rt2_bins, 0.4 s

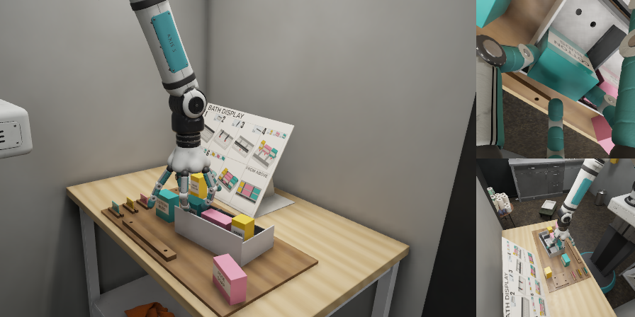R 518 -105 107, 1 -2 -100, -29 -96 2, 59, tips 0 -39 146, 100 -33 140, 24 34 146, -19 27 145, -91 -30 145. Base. Camera -63 -767 518, 72 62 -32, 67 -74 4

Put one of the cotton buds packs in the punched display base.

0 128 127 130 128 128 128 153 128 126 128 128 128 128 130 132 129 127 129 128 128 128 128 128 128 128
